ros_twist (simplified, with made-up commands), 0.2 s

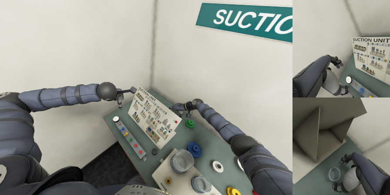R 620 -136 851, 0 0 -100, 40 92 0, 64, tips 15 7 124, 24 86 126, 6 86 125, -10 40 66, -22 39 60. L 480 241 1082, 0 0 -100, -94 -34 0, 64, tips 15 -7 125, 24 -86 125, 6 -86 125, -10 -41 66, -21 -39 60. Base. Camera 129 15 1541, 67 13 -73, 19 -98 0

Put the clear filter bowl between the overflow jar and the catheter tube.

right_twist: {linear: {x: -0.005, y: 0.005, z: -0.072}, angular: {x: 0.00, y: 0.00, z: 0.00}}
right_gripper: {position: 0.064}
right_thumb: {thumb_x: 0.000, thumb_y: 0.000, thumb_z: 0.000}
right_index: {index_x: 0.000, index_y: 0.000, index_z: 0.000}
right_middle: {middle_x: 0.000, middle_y: 0.000, middle_z: 0.000}
right_ring: {ring_x: 0.000, ring_y: 0.000, ring_z: 0.000}
right_little: {little_x: 0.000, little_y: 0.000, little_z: 0.000}
left_twist: {linear: {x: 0.000, y: 0.000, z: 0.000}, angular: {x: 0.00, y: 0.00, z: 0.00}}
left_gripper: {position: 0.064}
left_thumb: {thumb_x: 0.000, thumb_y: 0.000, thumb_z: 0.000}
left_index: {index_x: 0.000, index_y: 0.000, index_z: 0.000}
left_middle: {middle_x: 0.000, middle_y: 0.000, middle_z: 0.000}
left_ring: {ring_x: 0.000, ring_y: 0.000, ring_z: 0.000}
left_little: {little_x: 0.000, little_y: 0.000, little_z: 0.000}
cmd_vel: {linear: {x: 0.000, y: 0.000}, angular: {z: 0.00}}
